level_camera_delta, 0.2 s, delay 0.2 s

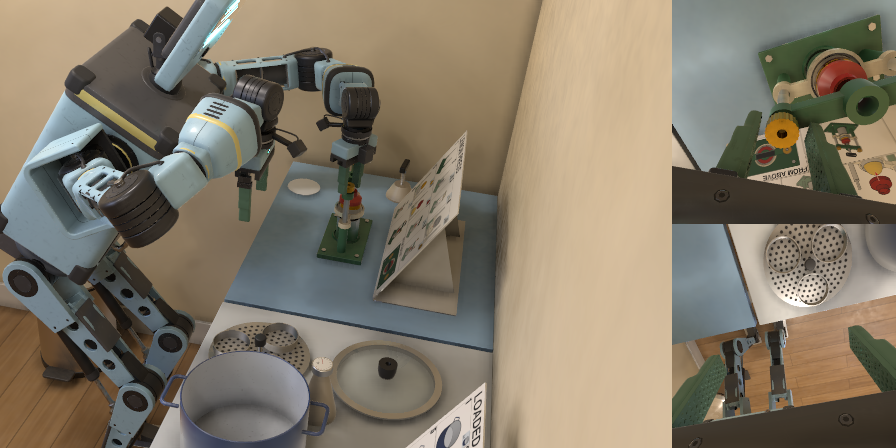R -82 804 1354, 0 100 0, -18 0 -98, 110. L 119 934 1672, -1 100 0, 64 1 77, 40. Base. Camera 1132, 5 53 85, 100 -9 0

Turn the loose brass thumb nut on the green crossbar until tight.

R500500500500500500500 L499499499500394500500 B500500500
